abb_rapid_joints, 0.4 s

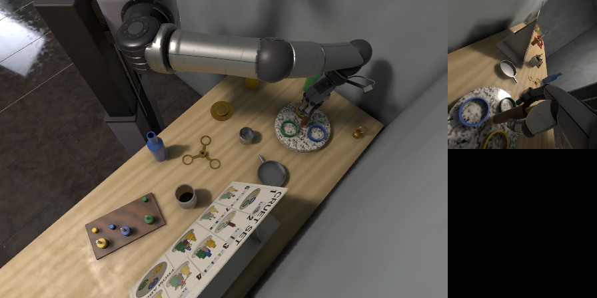R joints 99 19 51 58 119 102 1, 513 -172 123, 0 1 -100, -87 -49 -1, 27, tips 12 19 105, 20 59 105, 5 59 105, -8 34 50. Torso joints 831. Base. Camera 234 -641 873, 1 42 -91, 100 -2 0
MoveAbsJ [99.1,18.8,51.2,58.1,119.0,102.3,0.7], vmax, fine, tool0;
g_MoveTo 27.4;
Set_thumb [12.3,19.0,104.6];
Set_index [19.9,58.8,105.3];
Set_middle [4.8,59.2,105.5];
Set_ring [-8.3,34.0,50.0];
Set_torso [830.6];
Set_base [0.0,0.0,0.0];

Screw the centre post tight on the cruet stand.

MoveAbsJ [110.4,24.2,45.3,90.7,89.9,86.2,-31.0], vmax, fine, tool0;
g_MoveTo 27.9;
Set_thumb [12.7,18.3,104.6];
Set_index [19.9,59.1,105.2];
Set_middle [4.8,59.6,105.4];
Set_ring [-8.2,34.0,55.0];
Set_base [-0.1,0.1,0.0];
